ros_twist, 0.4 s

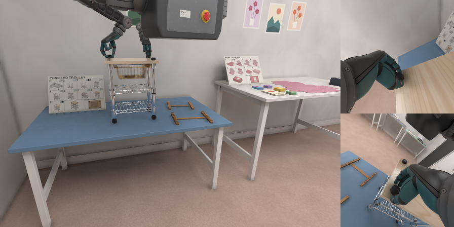R 596 -138 444, 0 0 -100, -96 27 0, 38, tips 15 20 124, 24 73 126, 6 73 125, -10 40 66. L 497 177 454, 0 0 -100, -4 -100 0, 22, tips 16 -26 125, 24 -63 126, 7 -64 125, -10 -43 55. Base. Camera -744 534 529, 78 -52 -34, -54 -84 2

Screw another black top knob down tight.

right_twist: {linear: {x: 0.000, y: 0.000, z: 0.000}, angular: {x: 0.00, y: 0.00, z: 0.00}}
right_gripper: {position: 0.038}
right_thumb: {thumb_x: 0.000, thumb_y: 0.000, thumb_z: 0.000}
right_index: {index_x: 0.000, index_y: 0.000, index_z: 0.000}
right_middle: {middle_x: 0.000, middle_y: 0.000, middle_z: 0.000}
right_ring: {ring_x: 0.000, ring_y: 0.000, ring_z: 0.000}
left_twist: {linear: {x: -0.003, y: 0.006, z: -0.016}, angular: {x: 0.00, y: 0.00, z: 0.00}}
left_gripper: {position: 0.007}
left_thumb: {thumb_x: 0.000, thumb_y: 0.000, thumb_z: 0.000}
left_index: {index_x: 0.000, index_y: 0.000, index_z: 0.000}
left_middle: {middle_x: 0.000, middle_y: 0.000, middle_z: 0.000}
left_ring: {ring_x: 0.000, ring_y: 0.000, ring_z: 0.000}
cmd_vel: {linear: {x: 0.000, y: 0.000}, angular: {z: 0.000}}
